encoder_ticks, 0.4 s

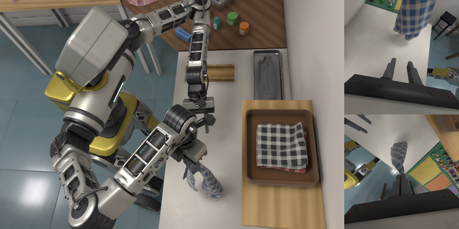R joints 121 34 -96 102 114 -103 -2, 396 -141 379, 1 -14 -99, 94 -34 6, 2. L joints 74 55 -96 131 61 -41 12, 354 47 165, 24 -63 -74, -94 -33 -2, 31. Torso joints 444. Base. Camera 592 -376 1222, -30 38 -88, 92 34 -17
3425,2433,951,3213,3344,879,2026,2,2892,2669,958,3544,2744,1582,2187,31,444,0,0,2048

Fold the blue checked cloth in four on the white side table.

3428,2431,941,3186,3375,881,2179,0,2858,2664,975,3551,2670,1602,2247,31,444,0,0,2048
